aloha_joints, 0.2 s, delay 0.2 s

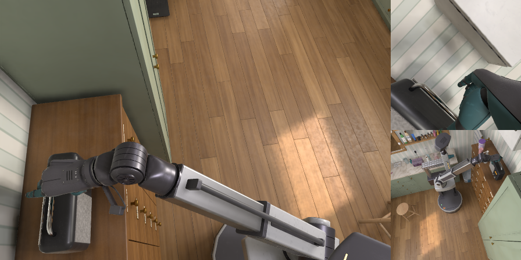R joints -67 130 273 22 -66 -24, 269 728 1555, 8 51 -86, -6 86 51, 61, tips 15 -6 123, 16 102 119, 6 38 94, -9 32 79, -18 32 70. Torso joints 685. Camera 88 426 2205, 41 -7 -91, -15 -99 1
[-1.164, 2.275, 0.273, 0.385, -1.145, -0.414, 0.65, 0.015, -0.006, 0.123, 0.016, 0.102, 0.119, 0.006, 0.038, 0.094, -0.009, 0.032, 0.079, -0.018, 0.032, 0.070, 0.685]

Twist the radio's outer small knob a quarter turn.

[-1.160, 2.278, 0.272, 0.393, -1.158, -0.447, 0.67, 0.015, -0.007, 0.122, 0.015, 0.100, 0.120, 0.006, 0.036, 0.087, -0.009, 0.031, 0.078, -0.018, 0.033, 0.071, 0.685]
